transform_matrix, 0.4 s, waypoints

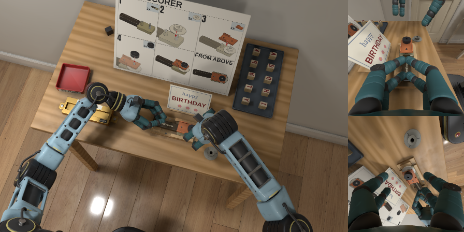R 538 -45 910, 22 23 -95, -91 39 -12, 70, tips 19 -43 131, 19 43 131, -19 43 131, -19 -42 131. L 542 93 855, 9 -88 -47, -99 -10 0, 0, tips 19 5 131, 19 -8 131, -19 -7 130, -19 7 130. Base. Camera 177 -91 1964, 33 12 -94, 35 -94 0
right matrix: -0.346 -0.912 0.222 0.538 -0.889 0.394 0.235 -0.045 -0.302 -0.116 -0.946 0.910; gripper: 0.070; thumb: 0.019 -0.043 0.131; index: 0.019 0.043 0.131; middle: -0.019 0.043 0.131; ring: -0.019 -0.042 0.131
left matrix: 0.043 -0.995 0.091 0.542 -0.466 -0.100 -0.879 0.093 0.884 -0.005 -0.468 0.855; gripper: 0.000; thumb: 0.019 0.005 0.131; index: 0.019 -0.008 0.131; middle: -0.019 -0.007 0.130; ring: -0.019 0.007 0.130
base: 0.000 0.000 0.000

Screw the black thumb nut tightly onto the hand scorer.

right matrix: 0.455 -0.851 0.263 0.513 -0.857 -0.338 0.390 -0.073 -0.243 -0.403 -0.883 0.918; ring: -0.019 -0.043 0.131
left matrix: 0.046 -0.995 0.087 0.541 -0.473 -0.098 -0.876 0.093 0.880 -0.001 -0.475 0.852; gripper: 0.001; thumb: 0.019 0.004 0.130; index: 0.019 -0.005 0.129; middle: -0.019 -0.003 0.129; ring: -0.019 0.004 0.129
